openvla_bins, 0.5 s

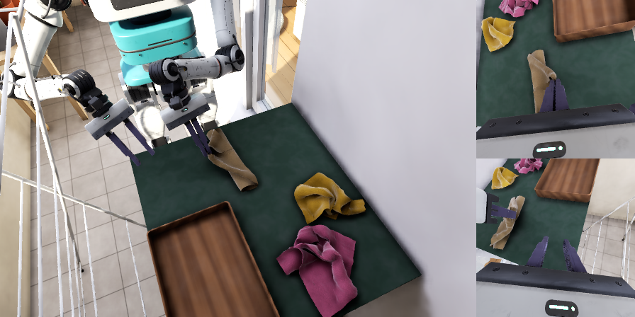R -283 -7 872, 54 75 39, -79 61 -8, 40. L -97 -23 880, 36 78 51, -87 48 -11, 2. Base. Camera 784, -3 -57 -82

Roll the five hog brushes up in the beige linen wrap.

128 128 128 128 128 128 80 122 149 151 151 138 117 6 128 128 128
